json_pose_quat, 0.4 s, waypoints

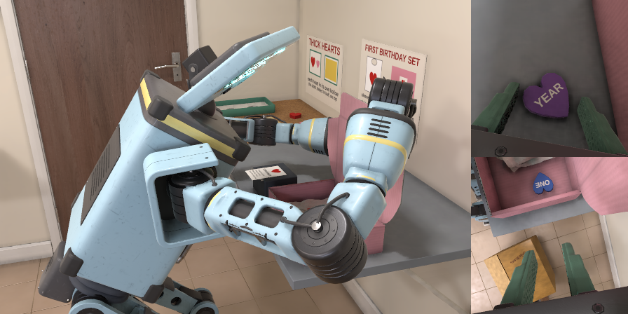R 453 -314 245, 6 27 -96, 100 -4 5, 30. L 635 -5 21, -13 -70 -70, -98 18 0, 69. Base. Camera -28 -1101 672, 21 90 -37, 97 -24 -4
{"right": {"position": [0.453, -0.314, 0.245], "rotation": [0.076, -0.713, -0.687, -0.116], "gripper": 0.030}, "left": {"position": [0.635, -0.005, 0.021], "rotation": [0.297, 0.591, -0.708, 0.249], "gripper": 0.069}, "base": [0.000, 0.000, 0.000]}

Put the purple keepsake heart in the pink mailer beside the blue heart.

{"right": {"position": [0.453, -0.314, 0.246]}, "left": {"position": [0.635, -0.008, 0.017]}}
